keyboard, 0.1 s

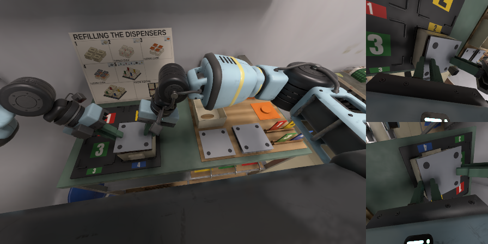R -115 369 216, -44 89 -11, -89 -45 -11, 17. L -225 365 200, 48 88 2, 87 -47 16, 15. Base. Head -8 55. Camera 1303, 0 82 57, 100 0 0

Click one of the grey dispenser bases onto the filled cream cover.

R> d1 f1 w2 x1 L> d2 w2 x1
